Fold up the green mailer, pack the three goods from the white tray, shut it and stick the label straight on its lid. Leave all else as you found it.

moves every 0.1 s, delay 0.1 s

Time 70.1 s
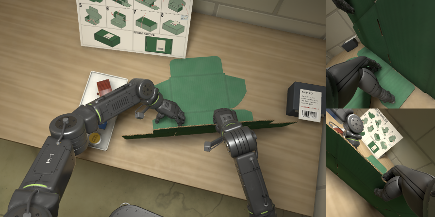C572 R541759325500600500487500599000t513530604i517542604m503542604r489541602l477542591e568743236 L503802338500597476401504516074t514504605i518417606m503417605r490416602l476416588e433729308

Ri499485492m501492496r502493496l500498500
R498499500t503528485 Li500499500
R494499497e503497501
R489500496r501495497e507494501
R489501500498500500500e507491506
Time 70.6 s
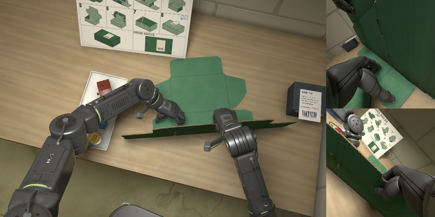C572 R541759325500600500487500599000t514531603i518541604m505541604r490540602l476540591e568743236 L503802338500597476401504516075t514505605i518416606m504418605r490416602l476416588e433729308

R492503506496500500500e504489513
R495504513494500500500e501488519
R496504516494500500500t504529484r500497498e500488520
R496504512e499491515
hold
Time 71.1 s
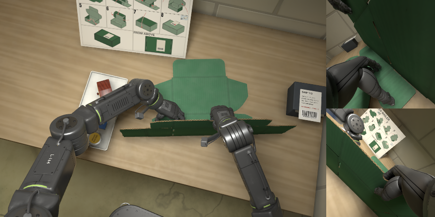C572 R539759327500600495487505599000t514531603i518541604m505541604r490539601l476540591e570738241 L503802338500597476401504517076t512507604i518416606m505420605r490416602l476416588e433730308

hold
hold
hold
Re509492502
R496504500e518481503
Re525471505
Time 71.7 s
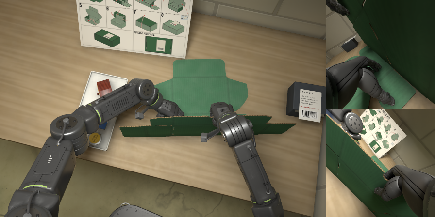C572 R539759328500600494487506599000t514532603i518541604m505541604r490540601l476540591e571736243 L503802338500597476401504517076t512507604i518416606m505420605r490416602l476416588e434729308

Re524468505
Re521470505
hold
hold
hold
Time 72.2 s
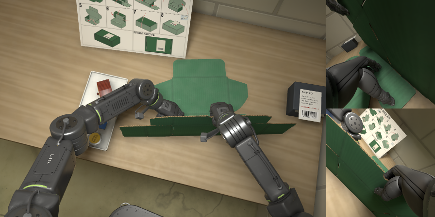C572 R539759329501600494487506599000t514532603i518542604m505541604r490540601l476540591e581724245 L503802338500597476401504517076t511507604i518416606m505420605r490416602l476416588e433730308

hold
L487485502500499500500t501494501i500503500m498500500r500508500l500507503
R497504500499500500500 L477466505500498500500t501483502i500509501m498503500e461483511
R497504499 L468450507t502470501i499516501m499508500e448475514
R496504499 L463445504t502463496i499519500m500510500
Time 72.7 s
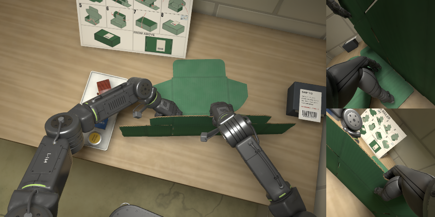C572 R539759329500600494487506599000t514532603i518542604m505541604r490540601l476540591e581723245 L501798339500597476401504516068t512500605i518420606m503420605r490422602l476421590e428728310

R495501502 L460445501t500510498i500495498m500502500
R494499508499499500500 L459446499t499516499i501490499m500499500
R495500518498499500500 L458448497t499513500i501500499m500506500r500510500l501509501
R497501520497499500500t503528485i498484491r501498499 L464458495t500504499i500503499m500502500r500504500l501503501
R498502514 L477475496t500505500i500500499m500498500r500498500l500498500
